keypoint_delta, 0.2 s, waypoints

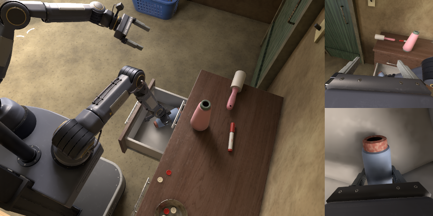R 70 1318 698, 37 91 19, -45 0 89, 67. L -63 789 825, 89 41 -20, -22 0 -98, 110. Camera 1879, 2 86 51, 100 -3 0

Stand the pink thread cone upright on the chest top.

R500500500512500475487500524 L500499500
